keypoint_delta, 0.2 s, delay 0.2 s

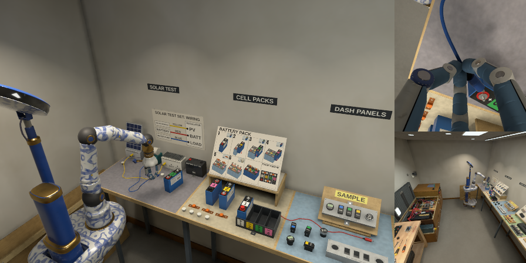R -328 973 1399, -1 100 -1, 52 2 85, 0, tips 0 -6 148, 9 5 148, -6 3 148. Base. Camera 1114, -2 44 90, 100 6 0

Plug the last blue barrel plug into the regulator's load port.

R497502565506500498495501503t500512494i484491491m513493491 B500500500
